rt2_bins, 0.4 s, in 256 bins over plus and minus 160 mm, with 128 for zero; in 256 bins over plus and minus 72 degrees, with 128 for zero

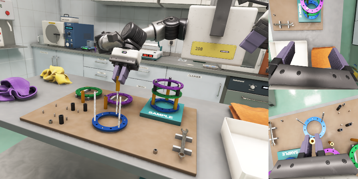R 556 -308 154, 60 -2 -80, -3 -100 0, 13. L 435 64 296, -7 -45 -89, -98 19 -2, 94. Camera 1055 -87 317, -89 -29 -34, -34 94 8

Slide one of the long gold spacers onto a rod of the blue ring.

0 128 128 78 128 128 128 230 128 128 128 128 128 128 0
